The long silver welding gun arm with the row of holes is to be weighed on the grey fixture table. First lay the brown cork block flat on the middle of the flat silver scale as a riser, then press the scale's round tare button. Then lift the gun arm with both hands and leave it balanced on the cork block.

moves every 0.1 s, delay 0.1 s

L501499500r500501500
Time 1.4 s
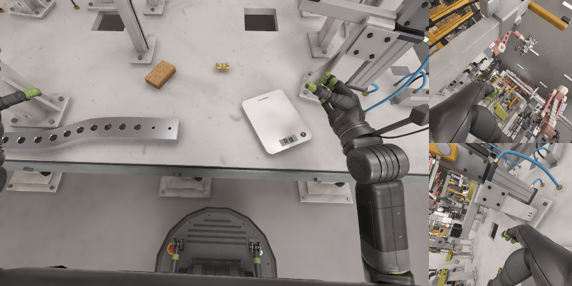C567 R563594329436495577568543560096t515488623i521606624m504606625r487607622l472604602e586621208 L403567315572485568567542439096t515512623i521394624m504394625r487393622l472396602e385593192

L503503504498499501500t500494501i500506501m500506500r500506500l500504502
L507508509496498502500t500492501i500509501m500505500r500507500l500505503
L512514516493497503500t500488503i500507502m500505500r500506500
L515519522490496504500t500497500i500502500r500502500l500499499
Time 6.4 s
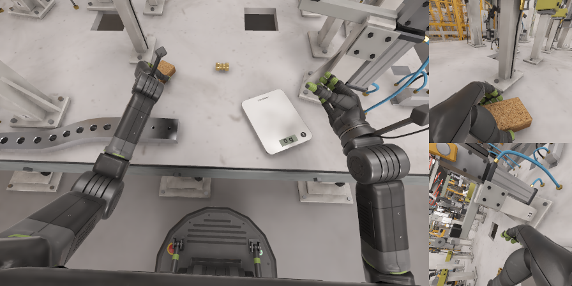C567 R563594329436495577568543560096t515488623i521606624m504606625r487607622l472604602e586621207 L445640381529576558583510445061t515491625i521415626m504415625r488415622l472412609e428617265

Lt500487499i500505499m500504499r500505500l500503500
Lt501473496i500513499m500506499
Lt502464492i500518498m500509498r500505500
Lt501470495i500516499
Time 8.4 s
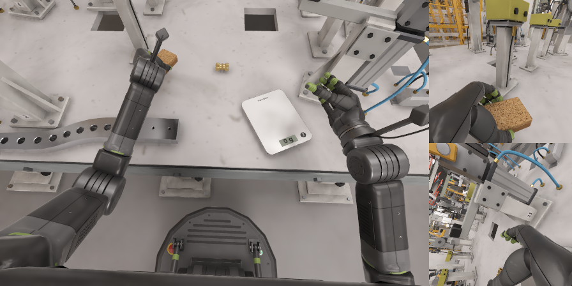C567 R563594329436495577568543560096t515488623i521606624m504606625r487607622l472604602e586621207 L451625379529576558583510445058t515491624i521417625m504418625r487419621l472417610e429616267

L540487481500508500500
L548488478500510500500e507503498
L552491476500511500500e503500501
L553495475500511500500e502499503
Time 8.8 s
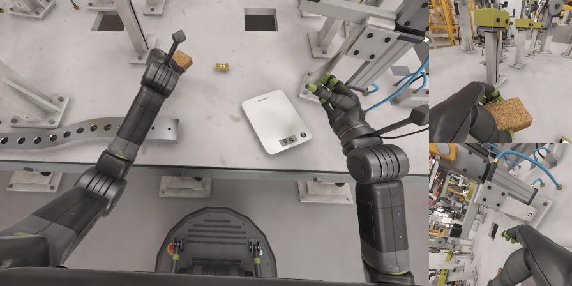C567 R563594329436495577568543560096t515488623i521606624m504606625r487607622l472604602e586621207 L470620370536576554575510435058t515491624i521417625m504418625r488419621l472417609e430616267

L553498475500511500500e501496506
R501500499500499497500 L554501474500512499500e501495509
R503501499501498494500 L553499476500512499500e504494511
R506503500502497490500 L553500475500511500500e513498507
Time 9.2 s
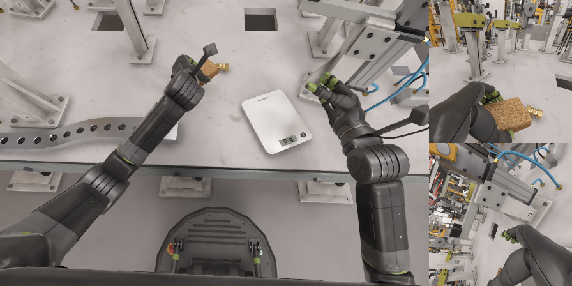C567 R563594329435496576568541560096t515488623i521606624m504606625r487607622l472604602e588620207 L491620360544576548564511424058t515491624i521417625m504418625r488419621l472417609e431614270

R507504500502497488500 L554500475500511500500e521501503
R509505499502496485500 L555500475500511500500e525502501
R509506499503496482500 L554500475500512500500e527501500
R509505500503495481500 L554500475500511500500t501490500r499501500e527501500
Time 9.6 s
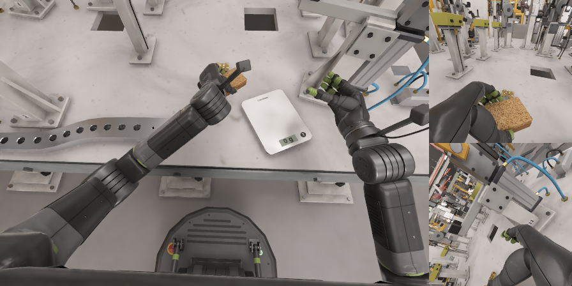C567 R566597329432506573571526565096t515488623i521606624m504606625r487607622l472604602e597615206 L514620350550576541552511415058t515491624i521417625m504418625r488419621l472417609e440614271

R508506500503495481500 L553502475500511499500e527500499
R508506499503495481500 L553505475500511499500e528500498
R507506499503495481500 L550509477500511500500t501489499r500502500e523496502
R506506499503495481500 L541515480500508500500t501487499i499506500m500504499e515492509
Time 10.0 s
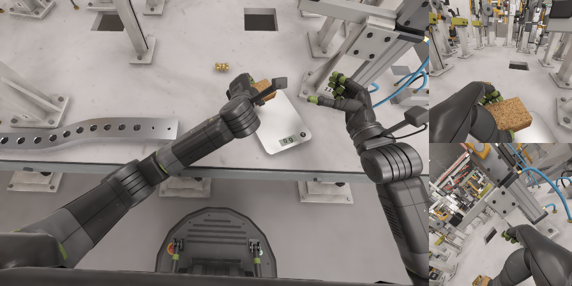C567 R569600329430522569571504570096t515488623i521606624m504606625r487607622l472604602e606608205 L535622340556576533539511408058t516491624i521417625m504418625r487419621l472417609e451614271

R505506499503495481500 L529518486e508489514
R505506499503495481500 L517520491e503490513
R504506499503495481500 L509518495e500492511
R504506498503495481500 L503516497e498495508
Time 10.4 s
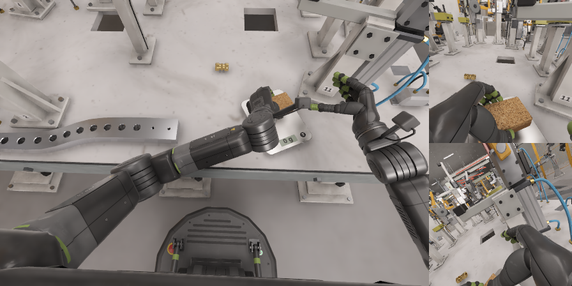C567 R572604329434537565564483575096t515488623i521606624m504606625r487607622l472604602e613602205 L547630335557576530534511407057t516490624i520417625m504418625r487419621l472417610e452610275

R503507498503495481500 L500512499e497496506
R503507498503495481500 L499509499e497496505
R502508498503495481500 L499506500t499491500i500505500m500503500e498496505
R501508498503495481500 Lt500497500i500502500m500501500r500501500
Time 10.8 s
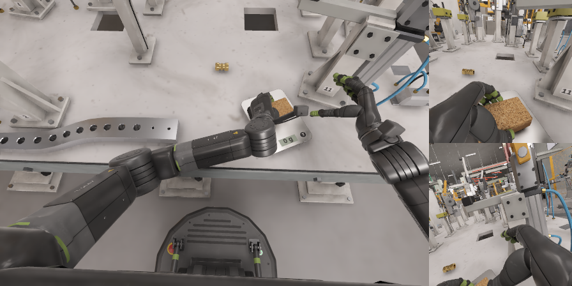C567 R573607328440550562553467578096t515488623i521606624m504606625r487607622l472604602e616598206 L547635335558576530534511407057t516490624i520417625m504418625r487419621l472417610e451609277

R500509497503495481500 Lt500501500i500499500m500499500r500499500
R500509497503495481500 L498492499t500501500i500498500r500498500l500498500
R501510497503495481500 L496486499t500501500i500498500m500498500r500497500l500497500
R500510497503495481500 L493478499t500502500i500497500m500497500r500497500l500497500
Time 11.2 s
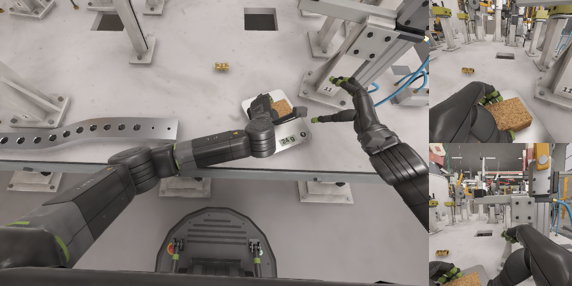C567 R574612327450562561537452579096t515488623i521606624m504606625r487607622l472604602e619594206 L547635335558576530534511407061t516492624i520416625m504417625r487418621l472417610e451609278

R499510497503495481500 L489474499t500505500i500495500m500494500r500493500l501496500
R499509497503496484500 L483470499t500510500i500489500m500489500r500487500l501492498e486493509
R499508497502496487500 L478469498t499508500i500492500l501493498e481492510
R499506497501497490500 L475472498l500493497
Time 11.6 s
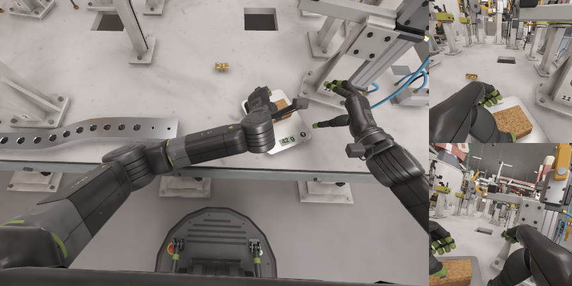C567 R575616326463570561518441579096t515488623i521606624m504606625r487607622l472604602e620593206 L543626335558576530534511407072t516497625i521409626m504411625r487411622l472410609e447607280

R499504498501498492500 L478478498
L486488498m500499500
L494495499
hold
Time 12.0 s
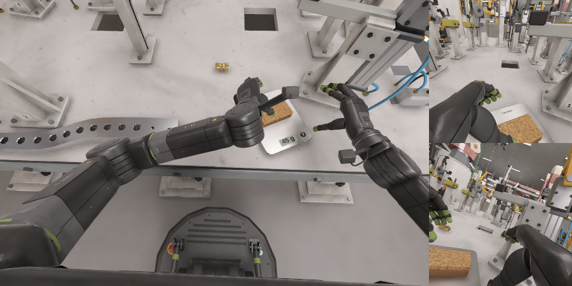C567 R575619326469573561509439579096t515488623i521606624m504606625r487607622l472604602e620592206 L535617334558576530534511407082t515502624i521405626m504405625r487404622l473406607e440605282

hold
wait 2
R498497499
hold
hold
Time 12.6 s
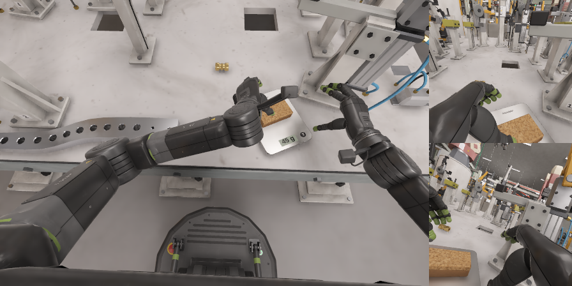C567 R575619326469573561509439579096t515488623i521606624m504606625r487607622l472604602e620592206 L535617334558576530534511407082t515502624i521405626m504405625r487404622l473406607e440605282

hold
R495505501 L490499499500501500500t500504500i500496500m500496500r500496500l499494497
R491512502 L480500499500501501500
R490517503 L469501500500501502500e472498498
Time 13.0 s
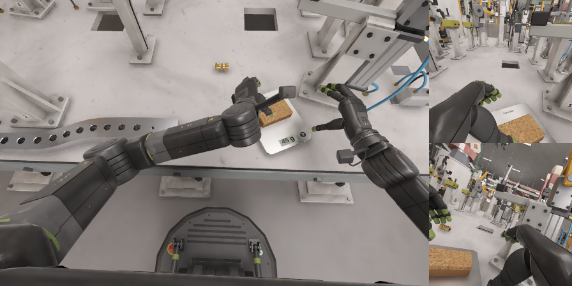C567 R574621326469573561509439579096t515488623i521606624m504606625r487607622l472604602e619595207 L531618334557577529533511406088t515505624i521401626m504402625r487401622l473404607e437606282

R492517502 L464501500500501502500l499496498e466496497
R495516501 L458501500500502502500e460495495
R497513500 L456502499500502503500e457495492
R499510500 L454501500501502503500e456493490
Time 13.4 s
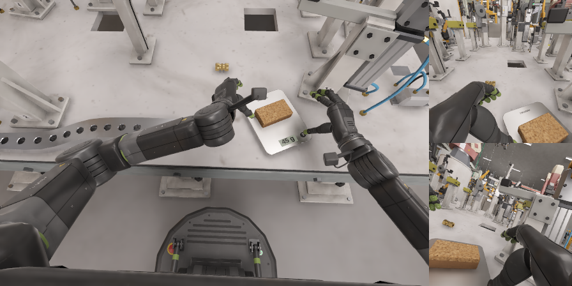C567 R572628327469573561509439579096t515488623i521606624m504606625r487607622l472604602e614600207 L516619334555578528531512406090t515506624i521401626m504401625r487400622l473404606e422604280

R499507499 L454501500501502503500e456490488
R500505499 L454502499e456488487
R500504499 L454502499500501502500
L453502500500502503500
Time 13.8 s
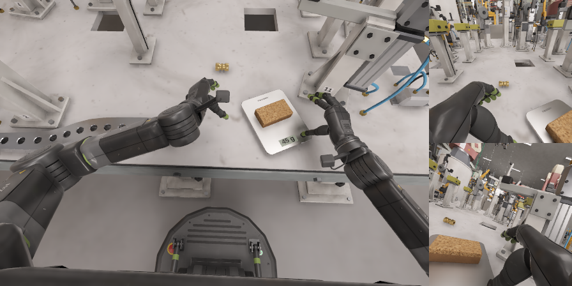C567 R572630327469573561509439579096t515489623i521606624m504606625r487607622l472604602e613602207 L499620334553580528529514405090t515506624i521401626m504401625r487400622l473404606e408601276

R500501499 L454502500500502503500
R499494500t499498499 L454502500500502503500e460479480
R499487500 L457502500500501503500e464478481
R499487500e510489504 L471501500e477484487
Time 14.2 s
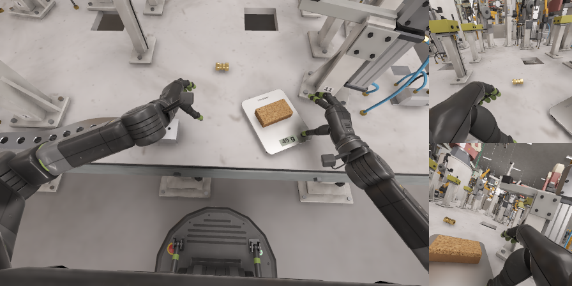C567 R572628327469574560509439579096t515488623i521606624m504606625r487607622l472604602e615600207 L479621334550582527525515405090t515506624i521401626m504401625r487400622l473404606e388592266

Re511488505 L488500499
Re512487506
Re511487507
R500498500e512486508
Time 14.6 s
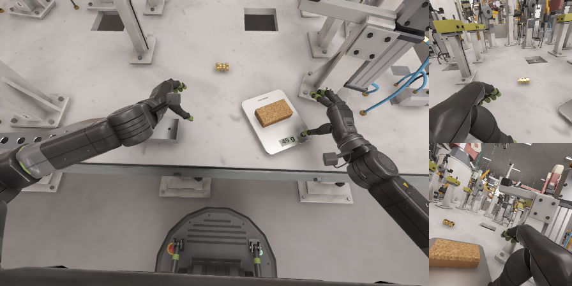C567 R572627327469573561509439579096t515487623i521606624m504606625r487607622l472604602e618597209 L476621334550583526525515404090t515506624i521401626m504401625r487400622l473404606e386590265

Re512485509
Re513483510
Re513482512
Re513481513
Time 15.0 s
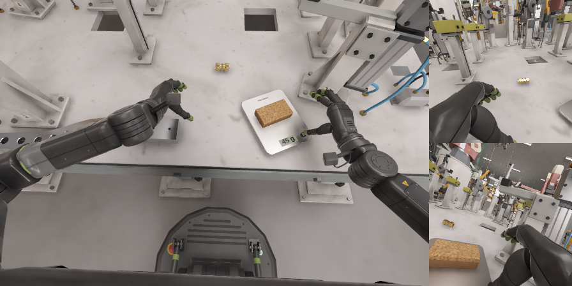C567 R572627327469573561509439579096t515487623i521606624m504606625r487607622l472604602e624589214 L476621334550583526525515404090t515506624i521401626m504401625r487400622l473404606e386590265

Re512480515
Re512479516
Re511479516
R497494498t500502501i500499500m500499500r500499500l500499500e509480515 L493500499500501500500
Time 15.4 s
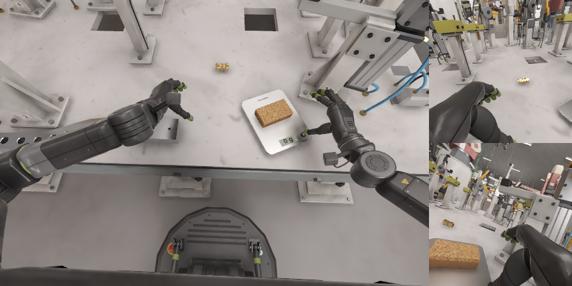C567 R572627327469573561509439579096t515487623i521606624m504606625r487607622l472604602e629581219 L476621334550583526525515404090t515506624i521401626m504401625r487400622l473404606e386590265

R490482496e507481511 L476500500501501501500
R479474493e504488509 L461502499501502502500
R465474490 L454502499501502503500
R454481487 L453502499500502503500
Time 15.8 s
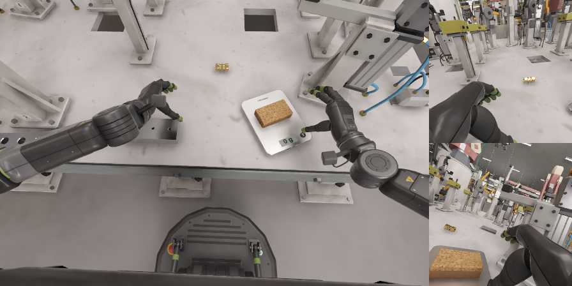C567 R565619325469573561509439578096t515489623i521605624m504606625r487606622l472603602e631577224 L464622335548584526523517404090t515506624i521401626m504401625r487400622l473404606e377583258

R448489486499500500500 L453502500500501503500
R447496486 L454502500500501503500
R446501485499501500500e473544515 L454502500500502502500
R447503485499501500500 L454502499500502502500
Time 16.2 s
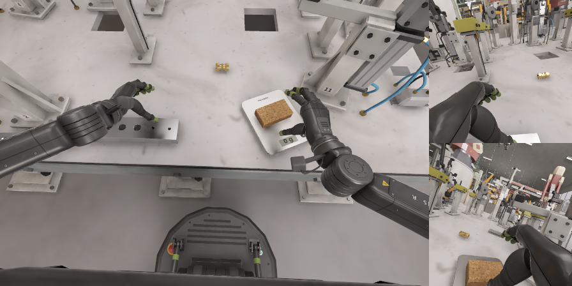C567 R544617320470574560510440579096t515489623i521605624m504606625r487606622l472603602e623591229 L445624335545585525520518404090t515506624i521401626m504401625r487400622l473404606e369572249

R447503485 L454502499501502503500
R448504486499500500500 L455502499501502503500
R447504485e454541511 L454502500500502503500
R447504485498501500500e451537511 L454502500500501503500
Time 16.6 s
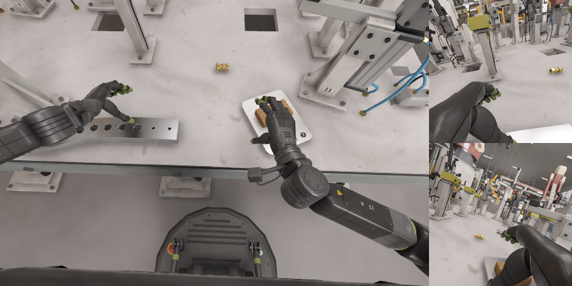C567 R525619315470575559510441580096t515489623i521605624m504606625r487606622l472603602e611605232 L429625335543587525517519403090t515506624i521401626m504401625r487400622l473404606e365564243

R448504486e449533508 L455502500501501503500
R448503486e447529505 L456502499501502503500
R448504485499500501500e447525503 L458502499500502503500
R448503485e446521501 L462501500
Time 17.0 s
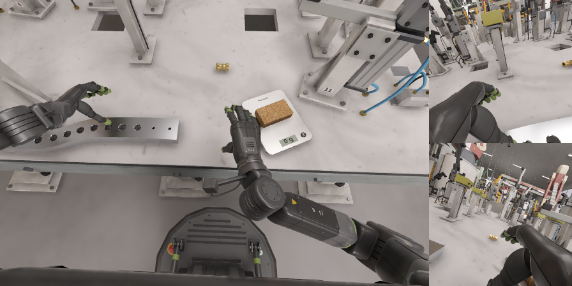C567 R501621308471576558511442581096t515489623i521605624m504606625r487606622l472603602e585621236 L409626335540588524513520403090t515506624i521401626m504401625r487400622l473404606e362554236

R449504486499500501500e446517501 L470501500500501502500
R448504486499501500500e448511506 L477500499
R449504486498501500500e449507506 L483499500500501502500
R448503485e449504502 L487499500
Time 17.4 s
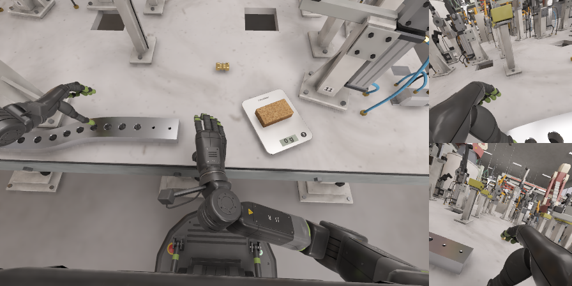C567 R480623303471577557513444582096t515489623i521605624m504606625r487606622l472603602e565626237 L398627335539589523512520403090t515506624i521401626m504401625r487400622l473404606e362551235

R448504485e449503498
R450503486499500501500e453498507
R457502488e462493519
R465501490499500500500e470490525
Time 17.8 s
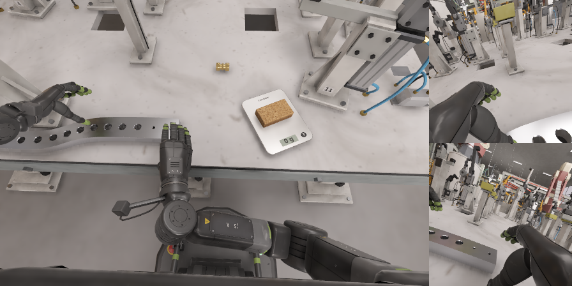C567 R461624297471577557513445582096t515489623i521605624m504606625r487606622l472603602e547626240 L397627335538589523512520403090t515506624i521401626m504401625r487400622l473404606e362551235

R473502492499500500500e476490523
R481501494e482492517
R490500497e490495509 L502499499501500500500
hold
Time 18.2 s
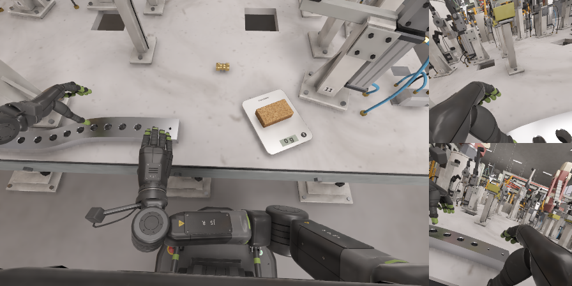C567 R452625295471578556513445583096t515489623i521605624m504606625r487606622l472603602e540623247 L397627335538589523511521403090t515506624i521401626m504401625r487400622l473404606e363551235

hold
hold
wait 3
R502500499
R503500499
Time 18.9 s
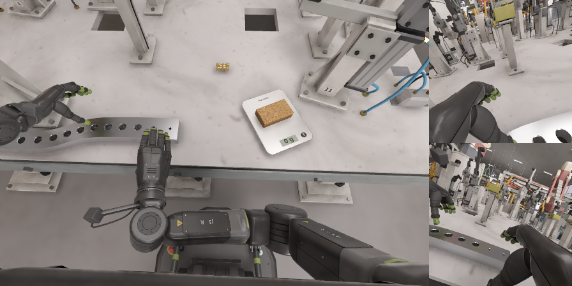C567 R452625295471578556513445583096t515489623i521605624m504606625r487606622l472603602e540623247 L397627335538589524512521403090t515506624i521401626m504401625r487400622l473404606e362551235

hold
R501499500
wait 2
L501502499
L501507499
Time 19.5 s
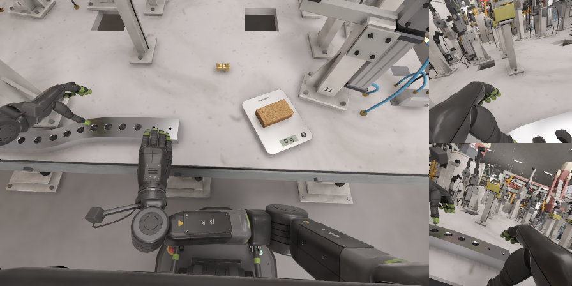C567 R452625295471578556513445583096t515489623i521605624m504606625r487606622l472603602e540623247 L397627335538589524511521403090t515506624i521401626m504401625r487400622l473404606e362551235

L502513499
L502518499
L501518499
L501515499
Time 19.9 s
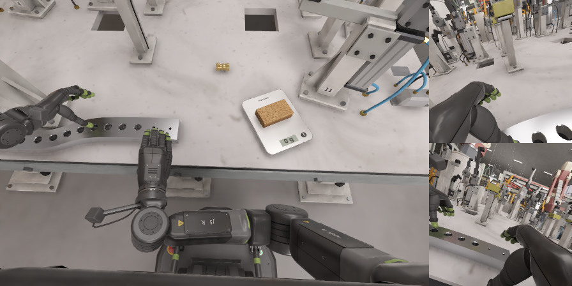C567 R452625295471578556513445583096t515489623i521605624m504606625r487606622l472603602e540623247 L397633335539589523511521403090t515506624i521401626m504401625r487400622l473404606e363555237

L501511499
L502508499
L501505497
L500502494
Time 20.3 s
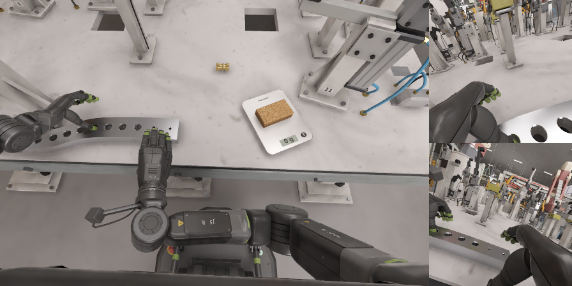C567 R452625295471578556513445583096t515489623i521605624m504606625r487606622l472603602e540623247 L397638335539589524511521403090t516506624i521401626m504401625r487400622l473404606e363558237

L501500491t498500500
L501499489
L501500486t496503499
L501500485t496507498
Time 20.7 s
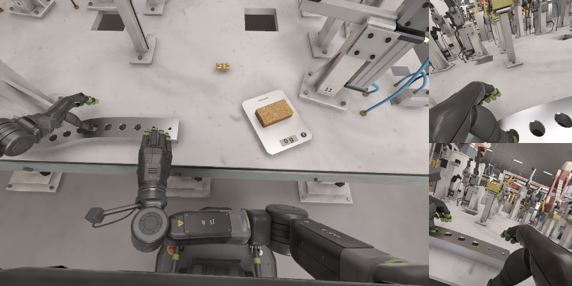C567 R452625295471578556513445583096t515489623i521605624m504606625r487606622l472603602e540623247 L397638333539589524512521403084t517500626i521401626m504401625r487400622l473404606e363558235

L501500483t496512497
L501501481t496518496
L501502480t496522495
L501502479t496526495
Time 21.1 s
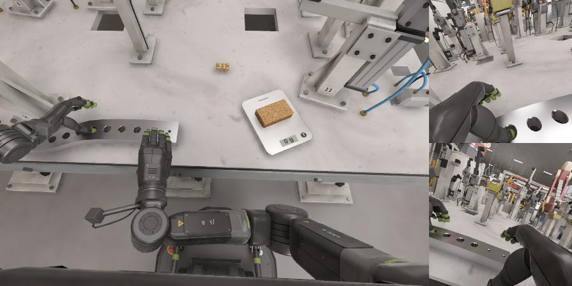C567 R452625295471578556513446583096t515489623i521605624m504606625r487606622l472603602e540623246 L396637327538589525512522403074t517490626i521401626m504401625r487400622l473403606e363558228

L501503479t495530494
L501504478t495532492
L501504478t495531491
L501503480t495530490
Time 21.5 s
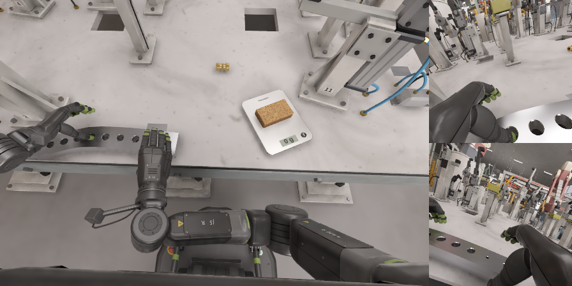C567 R452625295471578556513446583096t515489623i521605624m504606625r487606622l472603602e540623246 L396637323538589525512522403080t516496627i521401626m504401625r487400622l473403606e362558224

L500503483t495530489
L500503486
L500502488t497513495i500502500m500502500r500502500l500501501
L500496491t499498499i500504500m500505500r500505500
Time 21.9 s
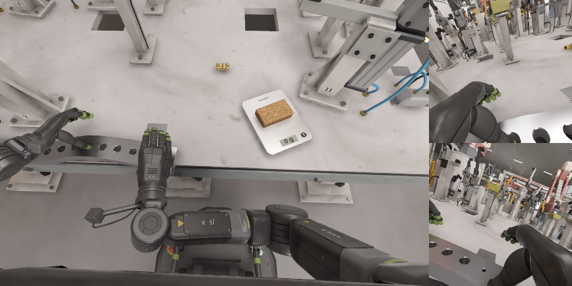C567 R452625295471578556513446583096t515489623i521605624m504606625r487606622l472603602e540623247 L396637317538589525512522403094t515510624i521401626m504401625r487400622l473403606e363558219

L501489494t500495500i500504500
L500486496t499496500i500503500
L499487497t499498500i500501500
L497488499500500500500t500490501i500505500m500503500
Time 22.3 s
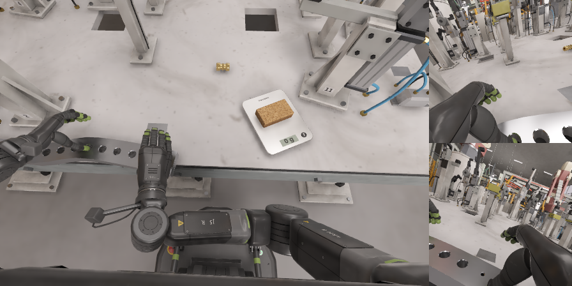C567 R452625295471578556513445583096t515489623i521605624m504606625r487606622l472603602e540623247 L396634316538589524512521403082t515503624i521406626m504405625r487405622l473404607e362553218

L497488500t501482501i500509501m500505500
Re498500501 L495489499t500499500i501499500m500499500e501502490
R500499499 L490492496t500506499m500498500e502508485
L486494494e505515478
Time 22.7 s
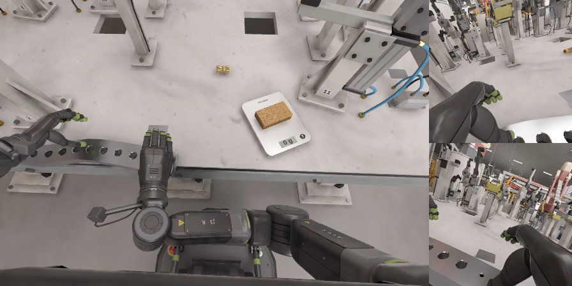C566 R453626297471577556514445582096t515489623i521605624m504606625r487606622l472603602e541623248 L394632317538589524512521403066t516491625i521411626m504409625r487405622l473404607e362552219

L485487494
L484493493
L486496494
L480497493501501501500e509525480
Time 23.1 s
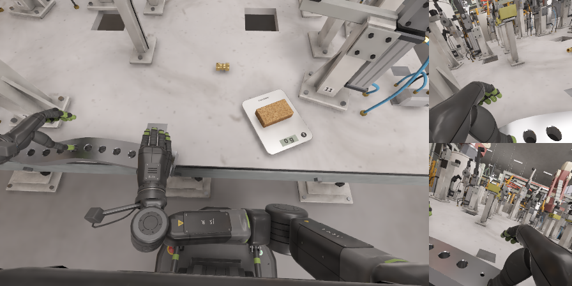C567 R452625295471578556513445583096t515489623i521605624m504605625r487606622l472603602e540623247 L387629313538589524512521403079t515501624i521406626m504406625r487405622l473404607e365558208

L468497489503501503500e515537473
L459497486506502504500e520544472
L456496484510503506500e523545476
L456495483513504507500e525544481
